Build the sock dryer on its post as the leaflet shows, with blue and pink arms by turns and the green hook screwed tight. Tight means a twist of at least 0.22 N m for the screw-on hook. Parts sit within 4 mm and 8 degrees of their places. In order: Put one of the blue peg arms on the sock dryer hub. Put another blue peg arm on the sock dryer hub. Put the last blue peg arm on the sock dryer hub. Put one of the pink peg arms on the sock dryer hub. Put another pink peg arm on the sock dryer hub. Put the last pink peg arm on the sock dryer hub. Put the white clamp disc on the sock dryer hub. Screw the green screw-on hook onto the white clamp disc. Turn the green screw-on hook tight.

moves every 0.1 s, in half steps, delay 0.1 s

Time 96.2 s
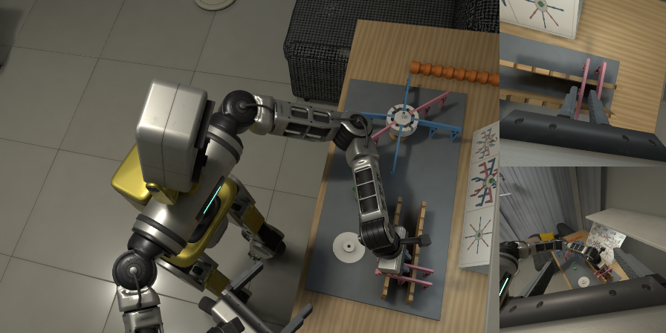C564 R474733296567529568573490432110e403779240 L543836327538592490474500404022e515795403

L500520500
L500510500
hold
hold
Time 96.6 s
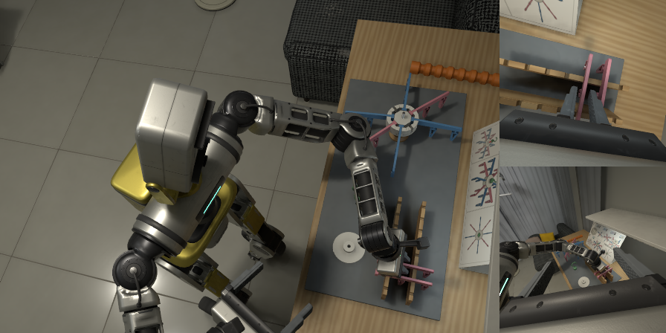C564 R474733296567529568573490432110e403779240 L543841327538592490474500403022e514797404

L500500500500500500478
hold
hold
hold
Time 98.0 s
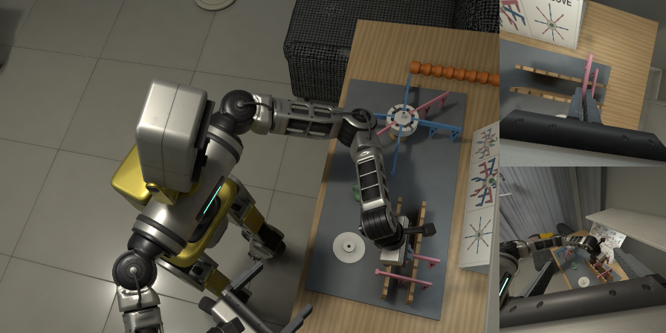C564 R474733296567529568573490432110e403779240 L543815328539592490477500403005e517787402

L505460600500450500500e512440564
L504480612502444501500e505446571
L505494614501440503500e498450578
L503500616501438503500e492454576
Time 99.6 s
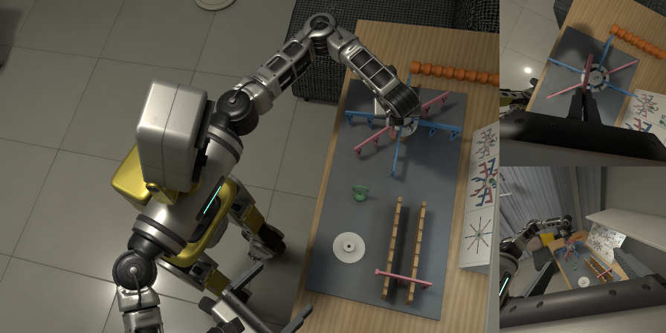C564 R474733296567529568573490432110e403779240 L543807425501592539600500498005e500765459

L499510605500442500500
L499522601501444498500
L498550581503454499500
L501574556502468501500
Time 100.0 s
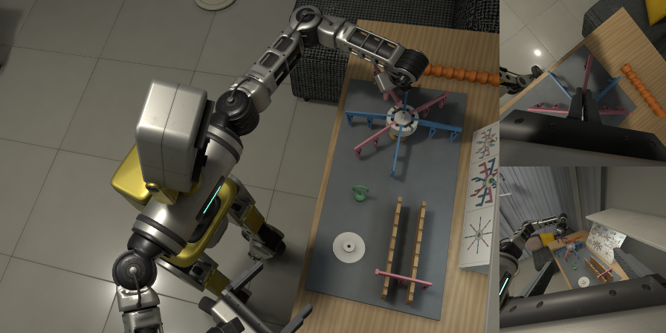C564 R474733296567529568573490432110e403778240 L542811448484592536591500541005e491765467

L500580529500484500500
L500572507
L500552500
L501532498
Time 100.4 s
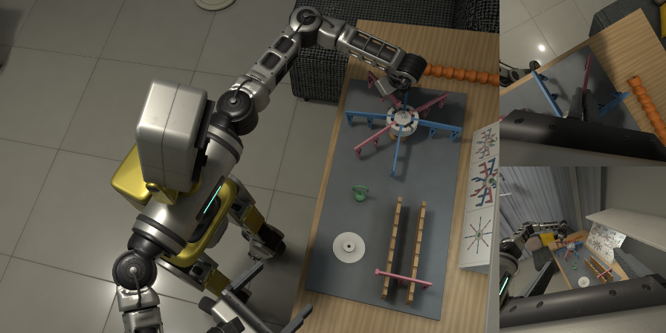C564 R474733296567529568573490432110e403778240 L542828453480592534586500550005e490767468

L501516498
hold
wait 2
L500502500
L498506499
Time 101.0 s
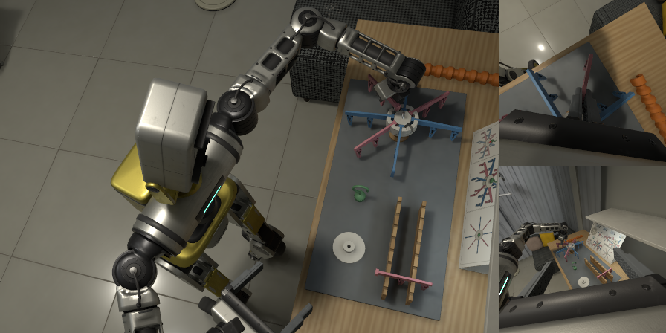C564 R474733296567529568573490432110e403778240 L542831453480592534587500550005e490767468

L498506499
L500506500
L500506500
L500506500
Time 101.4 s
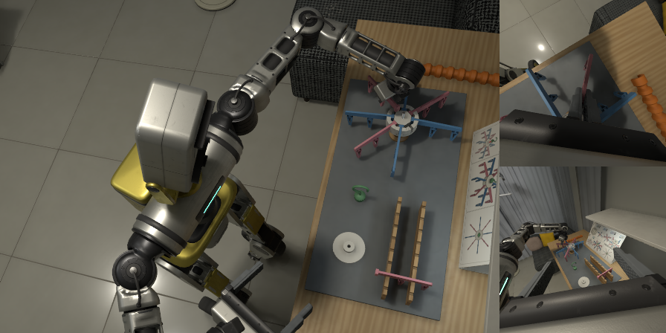C564 R474733296567529568573490432110e403778240 L542832453480592534587500550005e490767468

L500506500
L500508500
L500510500
L500512500
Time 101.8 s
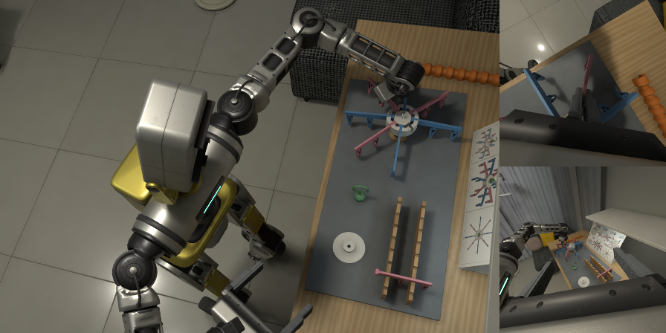C564 R474733296567529568573490432110e403778240 L542834453480592534587500550005e491767467

L500512500
L500510500
L500510500
L501510498
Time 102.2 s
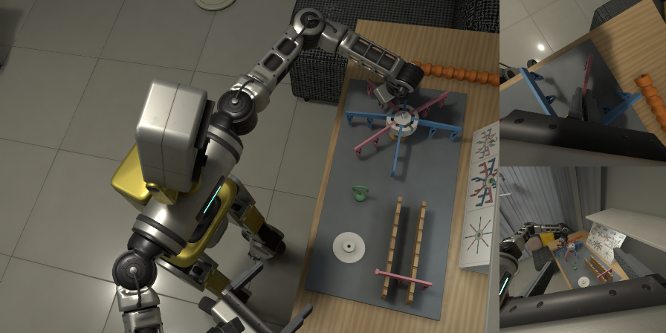C564 R474733296567529568573490432110e403778240 L542836453480592534587500550005e491768467

L501510498
L500508500
L500506500
hold
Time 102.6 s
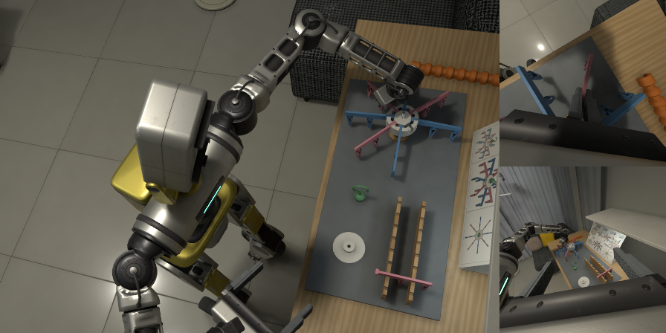C564 R474733296567529568573490432110e403778240 L542838453480592534587500550005e492768467

hold
L500502500500500500517
hold
hold
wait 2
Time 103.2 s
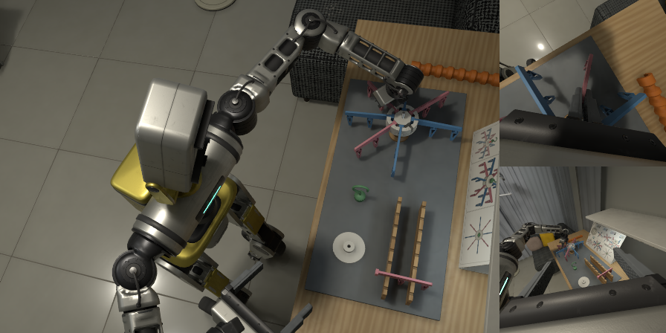C564 R474733296567529568573490432110e403778240 L542838453480592534587500550007e492768467

hold
hold
hold
L500486500
L500468500500502500500
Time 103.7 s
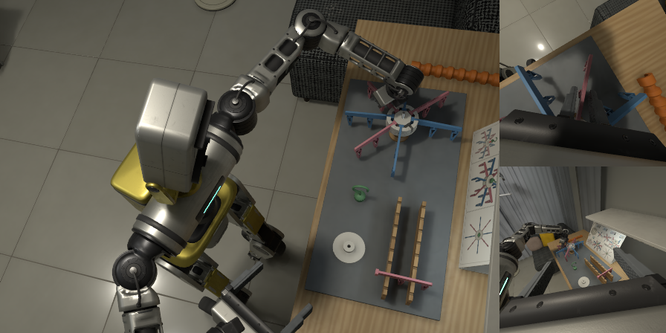C564 R474733296567529568573490432110e403778240 L542838453480592534587500550022e492768467

L500444490500506500500
L500428476500512500500
L498438446502528501500
L500458415502546501500
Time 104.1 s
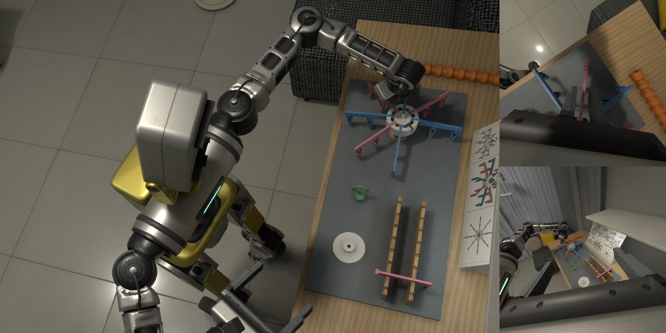C564 R474733296567529568573490432110e403778240 L542824447484592536592500539022e491767467

L500478396502554501500
L501492392502556501500
Re500498500 L499500391502556501500e544492457
L500500389500556500500
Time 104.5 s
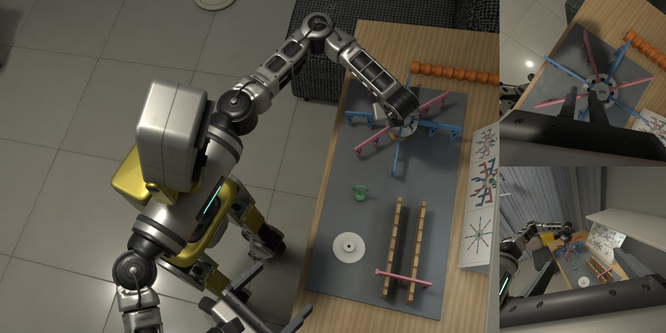C564 R474733296567529568573490432110e403778240 L542822426499591541600500503022e497767462

L500500389500556500500
L500504389500556500500
L500502389500556500500
L499502388500556500500
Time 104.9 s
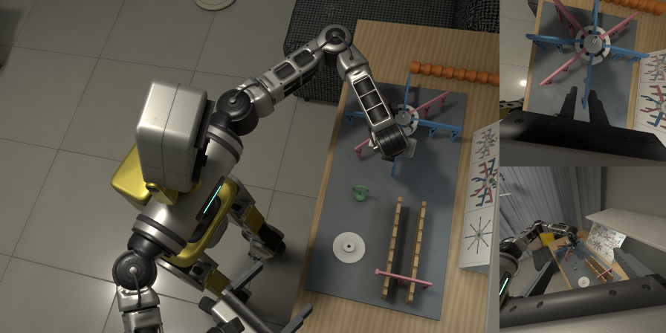C564 R474733296567529568573490432110e403778240 L543822402516591538592500461022e507765450

L499502388500558500500e533492433
L499502388500558500500
L500500386498556499500
L498500385498556499500
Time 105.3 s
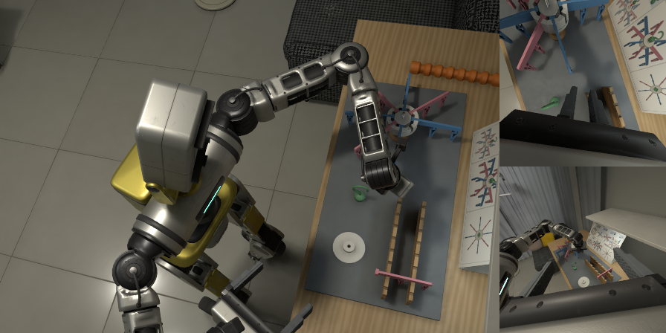C564 R474733296567529568573490432110e403778240 L543822377531591528566501425022e515764434

L498502385498556499500
L497502384498556499500
L495502386501556498500e509496426
L495502386501556498500e504494426
